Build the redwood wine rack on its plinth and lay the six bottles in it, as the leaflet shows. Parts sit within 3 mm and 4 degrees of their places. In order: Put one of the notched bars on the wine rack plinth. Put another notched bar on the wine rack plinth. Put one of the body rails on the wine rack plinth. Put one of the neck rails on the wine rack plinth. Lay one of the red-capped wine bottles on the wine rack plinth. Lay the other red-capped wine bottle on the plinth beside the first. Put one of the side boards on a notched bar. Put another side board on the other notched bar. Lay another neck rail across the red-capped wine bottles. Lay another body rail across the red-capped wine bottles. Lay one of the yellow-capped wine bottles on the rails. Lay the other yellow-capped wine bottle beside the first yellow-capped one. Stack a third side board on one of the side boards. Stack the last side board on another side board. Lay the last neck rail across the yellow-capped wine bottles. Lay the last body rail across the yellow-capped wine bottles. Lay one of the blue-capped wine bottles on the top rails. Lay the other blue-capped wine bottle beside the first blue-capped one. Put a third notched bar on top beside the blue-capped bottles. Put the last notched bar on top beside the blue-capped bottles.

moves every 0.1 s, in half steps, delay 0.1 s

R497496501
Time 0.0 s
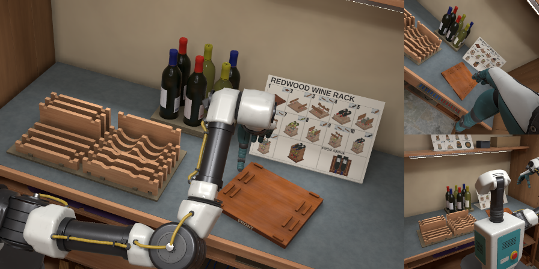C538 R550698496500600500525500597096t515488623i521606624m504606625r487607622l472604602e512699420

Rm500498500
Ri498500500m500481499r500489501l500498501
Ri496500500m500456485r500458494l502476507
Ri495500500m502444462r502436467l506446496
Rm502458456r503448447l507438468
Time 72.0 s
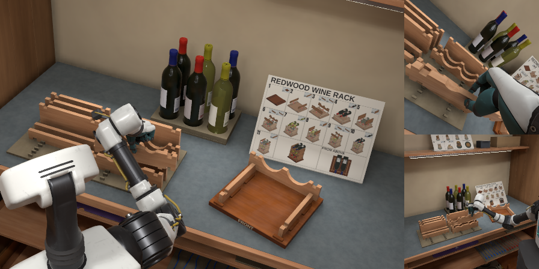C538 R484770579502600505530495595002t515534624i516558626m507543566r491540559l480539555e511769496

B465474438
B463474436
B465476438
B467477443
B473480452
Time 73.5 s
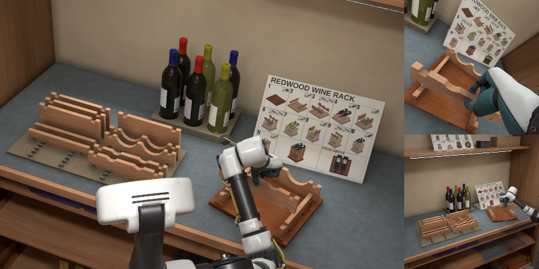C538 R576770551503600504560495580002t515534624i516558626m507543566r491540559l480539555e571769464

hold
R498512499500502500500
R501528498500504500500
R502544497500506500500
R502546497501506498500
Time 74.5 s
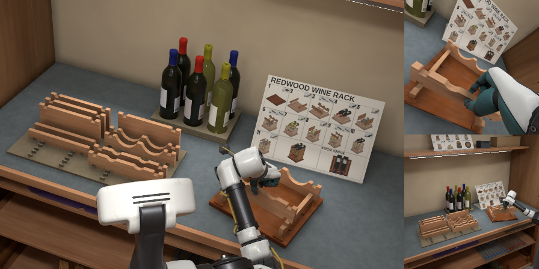C538 R576780551504600504563495578002t515534624i516558626m507543566r491540559l480539555e570773461

R499506497
R499518497
R498526496
R498524496
R498518496
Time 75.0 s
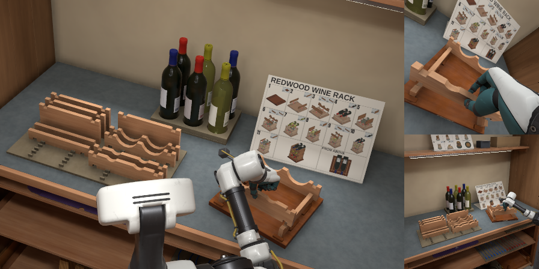C538 R576784551503600504563495578002t515534624i516558626m507543566r491540559l480539555e570774460

R499516497
R499516497
R499516497
R499518497
R499518497
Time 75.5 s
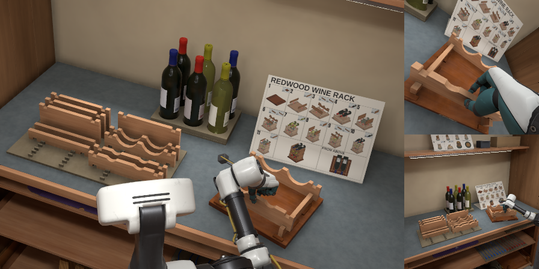C538 R576789551504600504563495578002t515534624i516558626m507543566r491540559l480539555e570775458

hold
R497502498
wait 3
Rt501505499i501495499
Rt500501500i500500501
Rt500498500i500502500
Rt500496500i499504499
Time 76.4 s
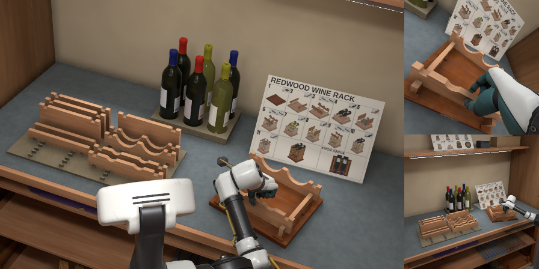C538 R576791551504600504563495578003t514533624i517559627m507543566r491540559l480539555e570776457

Rt500494500i499506499m500500502r500500502l500500501
R499496497i499506499m500501504r500500503l500500503
Rt500498500r499500503
Ri499501500m500501504r499501503l500500503
Rt501501500r499501503
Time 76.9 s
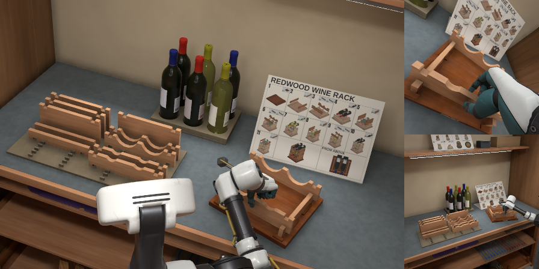C538 R576791551504600504563495578012t514528624i516566625m507544570r490540562l479539558e570776456

Rr500500502
Rm499500502r500500502
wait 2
R498470499m500499501
R498444499
R498424499
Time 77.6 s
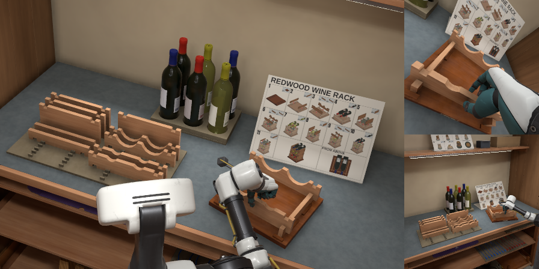C538 R576791551504600504563495578011t515528624i515566625m506544573r490540566l479539559e570776457

R499428497
R499450497
hold
R498494496
hold
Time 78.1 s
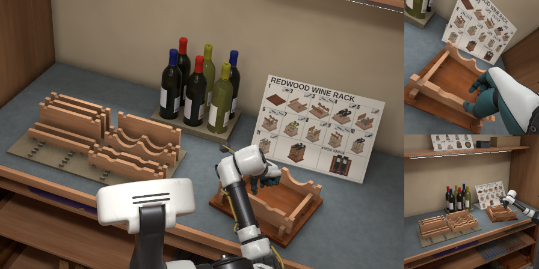C538 R576778551504600504563495578011t515528624i515566625m506543574r490540566l479539559e570772462

hold
Rt500499500i500502500m500500501
Rt500490502i500512502m500499510r500500503l500500501
Rt499476502i500525502m498513534r499502527l501497512
Rt500467499i504533499m497542547r496528552l499510538
Rt500469497i504527497m497556539r497558551l494540547
Ri506516497m500545518r499559529l491562531
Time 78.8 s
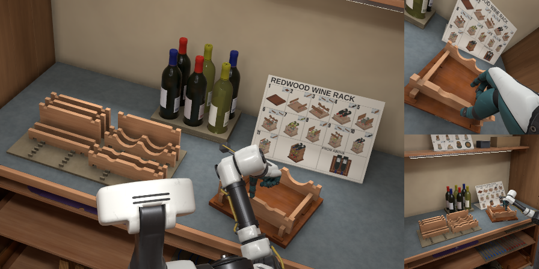C538 R576778551504600504563495578049t514508626i515590628m504555608r489542594l480536575e570772462

Rm501524502r500541505l494553507
Rm501513499l499528495
Rr500508498l501510496
Rl500505497
Rl499504498
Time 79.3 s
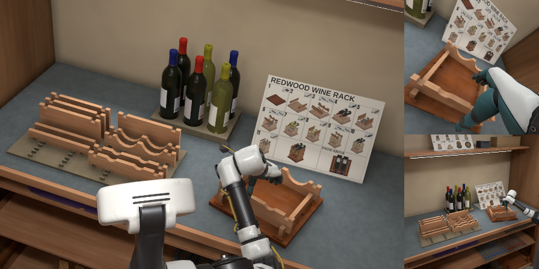C538 R576778551504600504563495578096t515488623i521605624m504605625r487605622l472601604e570772462

Rt500502500i500499500m500498500r500499500l499500500
R496488502501498503500t500516501i500488501m500488500r500487500l500490505
R490478508502496504500t500516501i500488501m500488500l501491504
R482458519503490507500t500514501i500490500m500488500r500488500l501492504
R474444528505484511500t500511500i500491499m500488500r500488500l500491502
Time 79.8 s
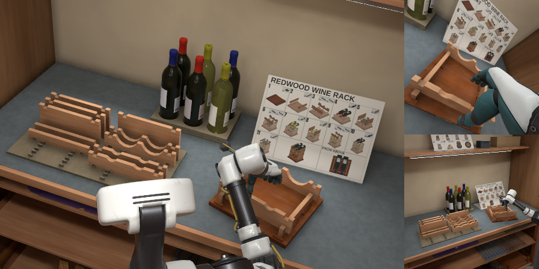C538 R576776552502600504562495578080t515500624i521594626m504597625r488596622l472595607e570771462

R467426538507480512500t500507500i500490499m500488500r500489500l500495501
R462416542507478514500t500504500i500501500m499500500r500496500l500498501
R457410546507476514500t500509500i500499500m500499500r500497500l500498500
R456408548506476516500t500502500i500498500m500499500
R458408549507478514500t500505500i500492500m500495500
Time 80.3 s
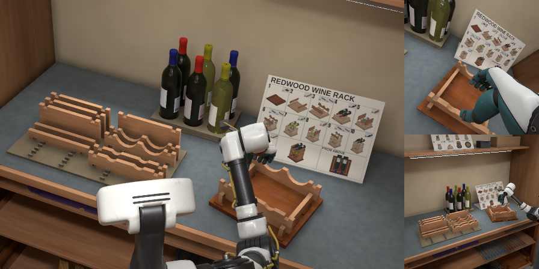C538 R568761561491599508549498587061t515512625i521588626m504587625r488585622l473588610e565763473

R459410547505480513500t500497500i500497500
R462422539504482512500t500497500i500499500m500498500
R467434531503486509500
R478456519503490507500
R490474508
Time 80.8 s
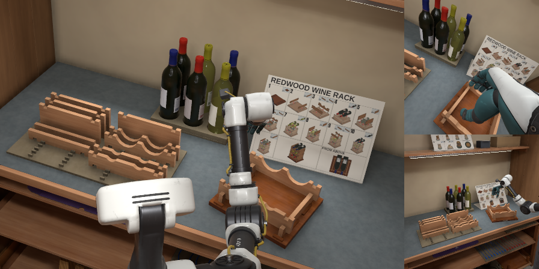C538 R558742572479597508535499594055t515512624i521582625m504583625r488583622l473585609e556747484

hold
hold
hold
B502499500
B506497500
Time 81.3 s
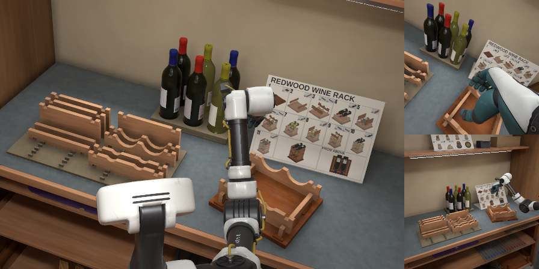C538 R557739574478597509533499595056t515512624i521582625m504583625r488583622l473585609e555745486

B513494500
B519491500
B526488499
B531486499
B536484500
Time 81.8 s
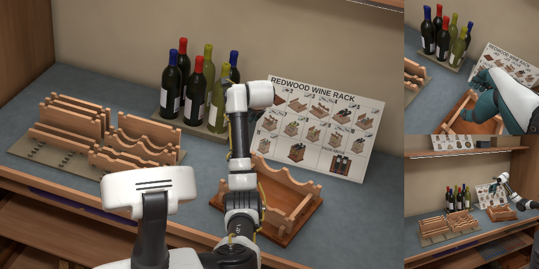C538 R558739583478597509533499594056t515512624i521582625m504583625r488583622l473585609e556745494

B540482500
B543480499
B545479499
B547478500
B549478500
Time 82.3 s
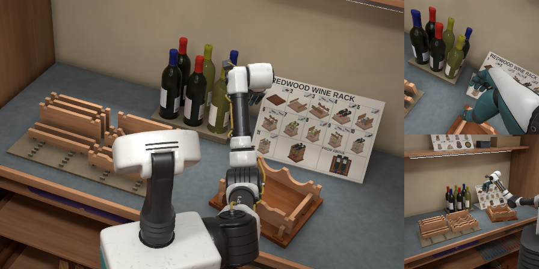C538 R560739608478597509533499594056t515512624i521582625m504583625r488583622l473585609e558745517

R498496496 B549478499
B547479499
B545479500
B542480500
B538482499
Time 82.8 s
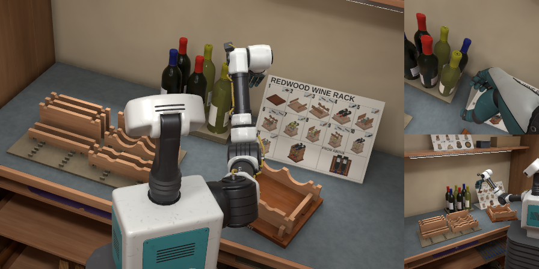C538 R562739635478597509533499594056t515512624i521582625m504583625r488583622l473585609e560745544

B534484499
B529487500
B523490500
B517492500
B511495500
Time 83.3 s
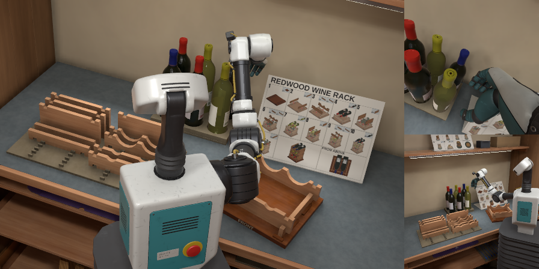C538 R564739652478597509533499594056t515512624i521582625m504583625r488583622l473585609e562745562

hold
hold
hold
hold
hold
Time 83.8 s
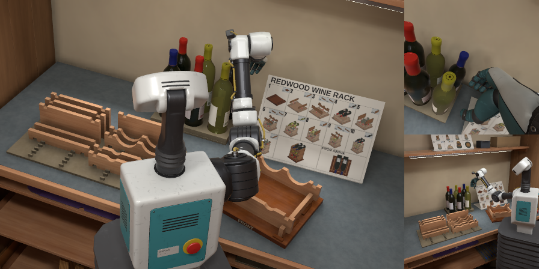C538 R564739653478597509533499594056t515512624i521582625m504583625r488583622l473585609e562745565

hold
hold
hold
hold
R495484504501498503500
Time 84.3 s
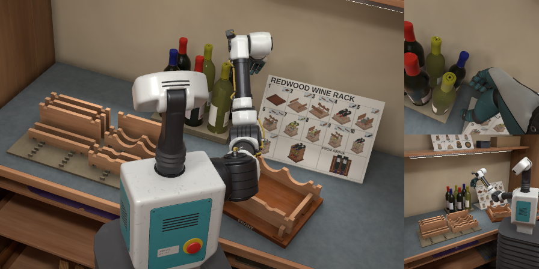C538 R564739654478597509533499594056t515512624i521582625m504583625r488583622l473585609e562745566

R489472512502494504500
R476456525502490508500
R464450531501484510500
R444448537499478512500
R427454537500474514500
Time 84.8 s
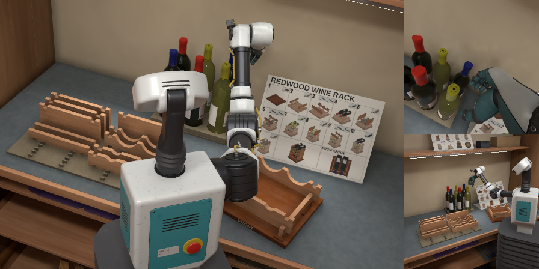C538 R559732659472596507526501597056t515512624i521582625m504583625r488583622l473585609e558737569

R409468535499472516500
R402480531499472516500
R403490526502472516500
R408492525504476515500
R422494522507480512500
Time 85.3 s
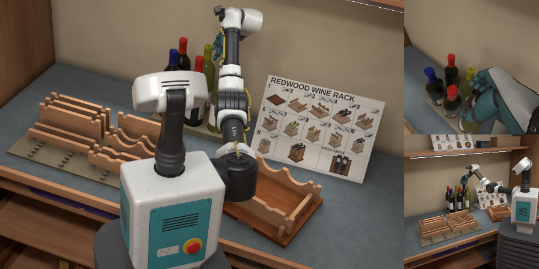C538 R537727667459591498502503600056t515512624i521582625m504583625r488583622l473585609e548720573

R438494516506486509500
R463496509506492506500
hold
hold
hold
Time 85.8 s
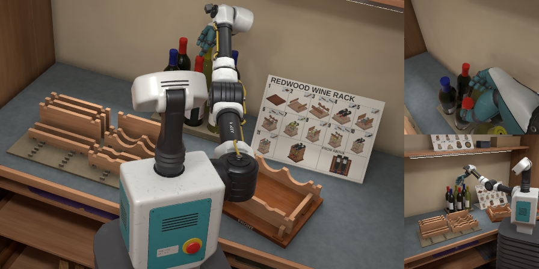C538 R527726671454589497494500600056t515512624i521582625m504583625r488583622l473585609e543712573

hold
hold
R497496493
hold
hold
hold
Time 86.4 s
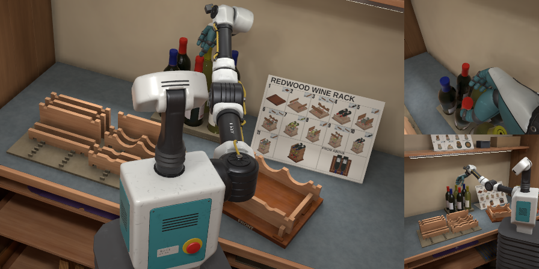C538 R527726670454589497494500600056t515512624i521582625m504583625r488583622l473585609e543713573

R497518493t500505500i500495500m500495500r500495500l500495500
R497542493
R497564493i500495500m500495500r500495500
R498566496t500504500m500499500l500498500
R499566494t501514498i500493499m500496499
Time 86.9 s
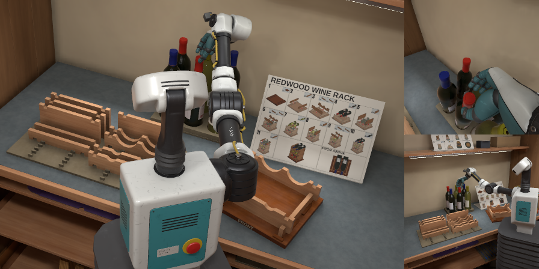C538 R527735670454589497494500600046t515516624i521577625m504577625r488578622l473580609e544721573

R499558494t500505500i500497500m500498500
R499536494t500498500i500501500m500499500
hold
R498498496m500501500
hold
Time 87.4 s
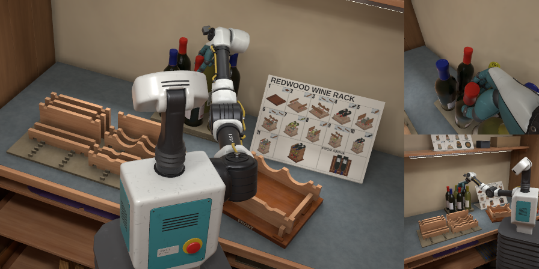C538 R527745670454589497494500600042t515519624i521576625m504576625r488577622l473579609e545730571

Rt500499500
Rt502514500i500493501m500493501
Rt502521498i501486497m500486495
Rt504529493i501486497m500486495
Rt504531488i500486496m500487494
R499494497t503531487i500486495m501487494
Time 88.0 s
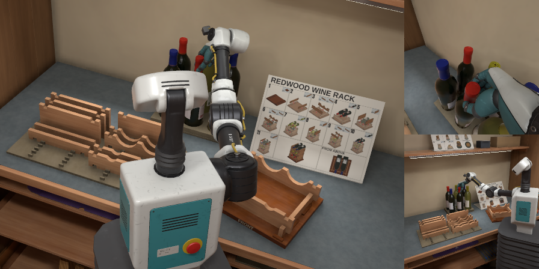C538 R527745670454589497494500600024t517529624i522567624m504567623r488577622l473579609e545730571

Rt502532486i500486496m501487494
Rt502532484
Ri498488496
Rt502531485
Ri497487496m501485494
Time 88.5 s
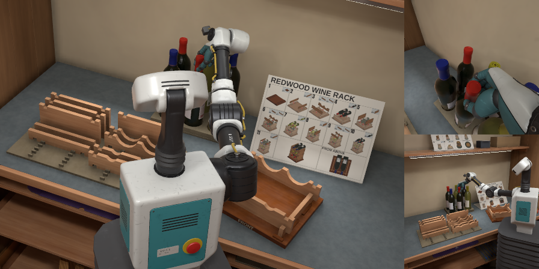C538 R527745670454589497494500600021t517532623i525567624m503569623r488577622l473579609e545730571

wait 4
R499494497
hold
hold
hold
R499490494
R499488494
R498482496
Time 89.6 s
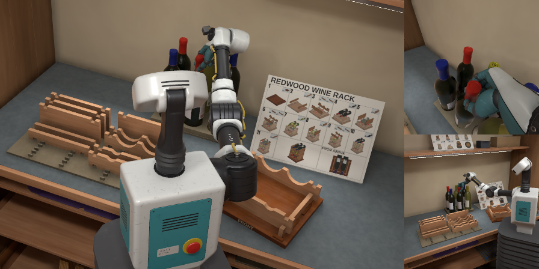C538 R527745670454589497494500600021t516532623i524567624m503570623r488577622l473579609e545730572

R498476496
R499466494
R500454493
R500448493
R502444494
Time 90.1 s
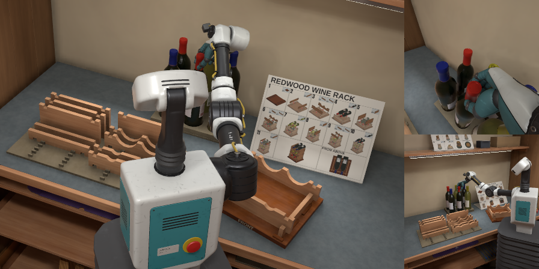C538 R527742671454589497494500600021t515532623i524567624m503570623r488577622l473579609e545728572

R500454493
R500462493
R500478493
hold
hold
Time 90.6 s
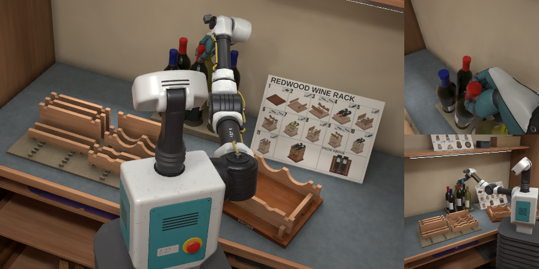C538 R527735670454589497494500600021t515533623i524567624m503570623r488577622l473579609e544722573

hold
hold
hold
R498488492
R499488490
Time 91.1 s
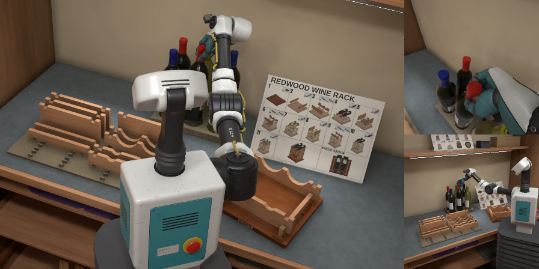C538 R527735671454589497494500600021t515533623i524567624m503570623r488577622l473579609e544722573

hold
hold
R500490493
hold
R498488492
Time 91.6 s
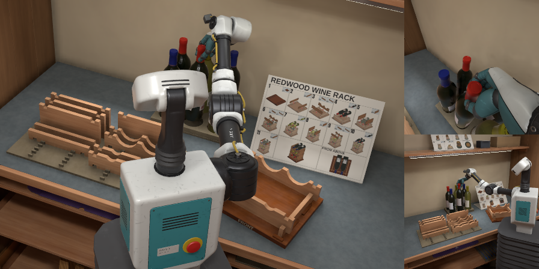C538 R527735670454589497494500600021t515533623i524567624m503570623r488577622l473579609e544723573

R498480489500498500500
R496472485501496498500
R494470477501492498500
R491474467501488498500
R490484457500484500500
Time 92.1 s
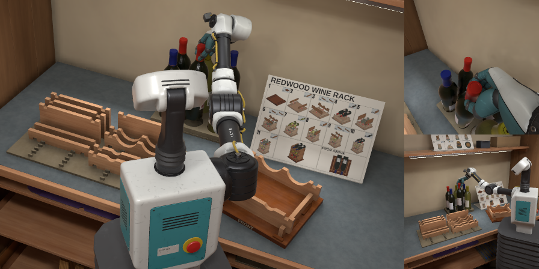C538 R526733669455589496492500600021t515533623i524567624m503570623r488577622l473579609e544723573

R490488450500480500500
R496488442500478500500
R504486433503474499500
R516486429503474499500
R525490427501474498500
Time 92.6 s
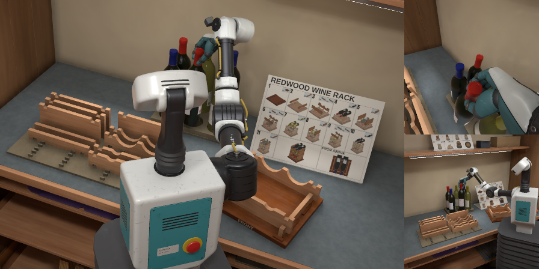C538 R525732657456589489476500597021t515533623i524567624m503570623r488577622l473579609e548732571

R537492426500476500500
R547496426500476500500
R559500426500480500500
R565502428500484500500
R567502429500488500500
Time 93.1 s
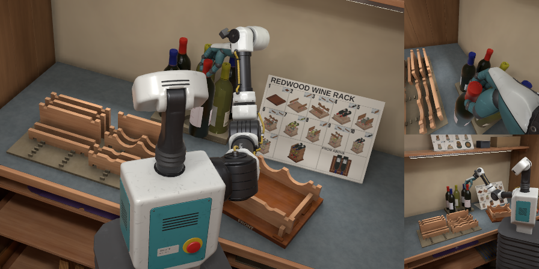C538 R534733641460590482457499590021t515533623i524567624m503570624r488577622l473579609e563742566

R566502431500490500500
R560500436500492500500
R555500440500494500500
R545500451
R535500459500498500500
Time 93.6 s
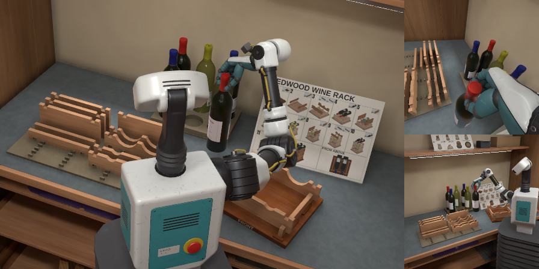C538 R549736626462590479450499587021t515533623i524567624m503570624r488577622l473579609e588746555

R526498469
R520496475
R511492483
hold
hold
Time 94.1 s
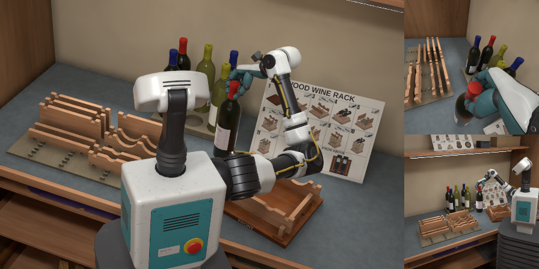C538 R555738619462590479449499586021t515533623i524567624m503570624r488577622l473579609e602742545

R499490497
hold
R501494496
R501502496
R501510496
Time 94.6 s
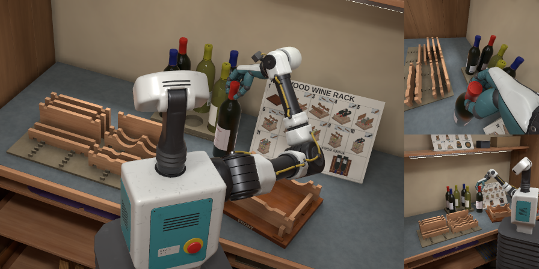C538 R555738619462590479449499586021t515533623i524567624m503570624r488577622l473579609e602742545

R499518497
R499518497
R499518497
R499514497
R499512497
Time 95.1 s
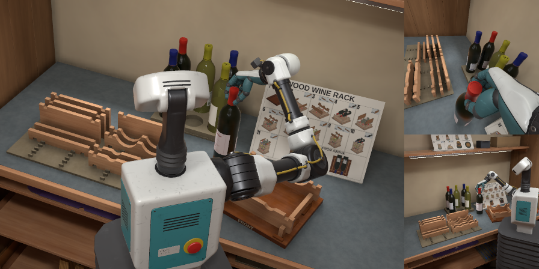C538 R555744619462590479449499586021t515533623i524567624m503570624r488577622l473579609e604743542

R501510496
R501508496
R499502497
R499502497
hold
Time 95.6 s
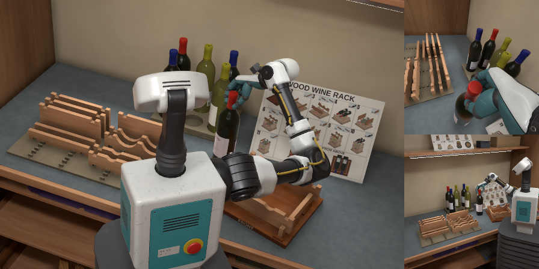C538 R555748618462590479449498586021t515533623i524567624m503570623r488577622l473579609e606744540

hold
R498508499t502523490i498490497m501488495
Rt500508498i499497500m500496499
Rt499499500i500501500m500501500r500501500l500501500
Rt499497500i500503500m500503500r500504500l500504500
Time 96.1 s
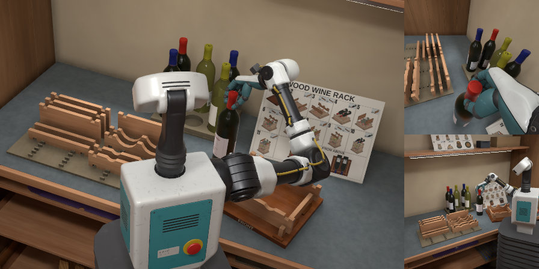C538 R555748618461590479449498586021t517533623i524568624m503570623r488577622l473579609e606744540

Rt499495500i501505500m500505501r500506500
Rt498481500i500516500m500515501r500512500l500512499
Rt498478501i498517501m500511502r500507500l501504500
Rt499480500i496509500m501505501r500501500l500502500
Rt500494500i497500500r500495500l500496500
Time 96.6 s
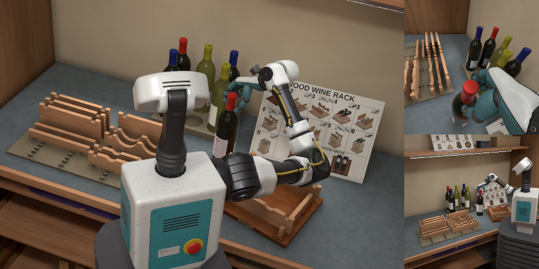C538 R555749619462590479450499586052t515515624i524582625m503583624r488588622l472589609e606744540

Rt500502500
hold
hold
hold
hold
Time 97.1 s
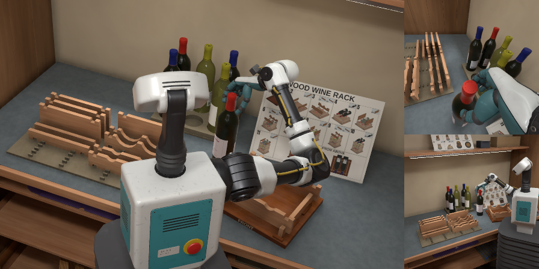C538 R555749619462590479449499586057t515511624i522582625m504582625r488583622l472585609e606744540

hold
R498496499
R499498502
hold
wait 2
R498480496t500496500i499505500m500505500r500505500l500504500
